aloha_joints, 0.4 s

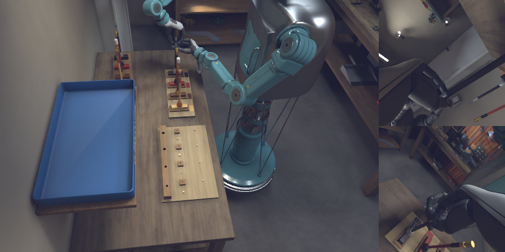R joints 96 26 -108 72 120 -105 -144, 436 -208 234, -1 0 -100, -99 -14 1, 15, tips 15 32 125, 24 62 126, 6 62 125. L joints 28 -5 -72 78 -77 -19 13, 438 -226 203, 97 -26 0, 26 96 -11, 2, tips 10 -23 125, 20 -39 111, 5 -41 111. Torso joints 395. Base. Camera 536 1050 1104, -10 -63 -77, -99 11 4
[0.495, -0.089, -1.253, 1.368, -1.339, -0.335, 0.222, 0.02, 0.010, -0.023, 0.125, 0.020, -0.039, 0.111, 0.005, -0.041, 0.111, 1.684, 0.454, -1.889, 1.260, 2.092, -1.830, -2.507, 0.16, 0.015, 0.032, 0.125, 0.024, 0.062, 0.126, 0.006, 0.062, 0.125, 0.395, 0.000, 0.000, 0.000]

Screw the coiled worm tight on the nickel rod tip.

[0.495, -0.090, -1.253, 1.368, -1.338, -0.336, 0.221, 0.00, 0.012, -0.047, 0.120, 0.021, -0.030, 0.104, 0.004, -0.034, 0.106, 1.686, 0.454, -1.891, 1.261, 2.088, -1.829, -2.503, 0.06, 0.015, 0.038, 0.125, 0.024, 0.056, 0.126, 0.007, 0.058, 0.126, 0.395, 0.000, 0.000, 0.000]
